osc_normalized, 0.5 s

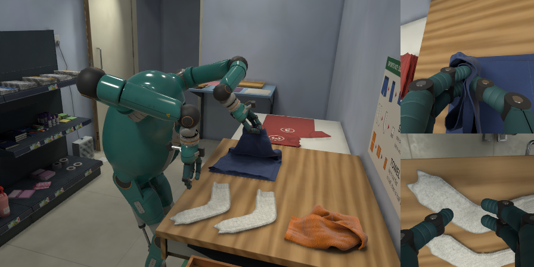R 332 -439 977, 0 18 -98, 1 98 18, 34, tips 0 -26 145, 12 25 146, -12 25 146. L 493 -12 1039, 63 33 -70, 0 -90 -43, 0, tips 0 8 146, 12 -4 146, -12 -6 147. Base. Camera 616 -1359 1476, -26 91 -33, 96 28 3

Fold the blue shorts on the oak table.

[0.000, 0.000, 0.000, 0.000, 0.000, 0.000, 0.47, 0.000, 0.000, 0.000, 0.000, 0.000, 0.000, 0.000, 0.000, 0.000, 0.003, -0.053, -0.052, 0.228, -0.008, -0.031, 0.99, 0.000, 0.000, 0.000, 0.000, 0.000, 0.000, 0.000, 0.000, 0.000, 0.000, 0.000, 0.000]
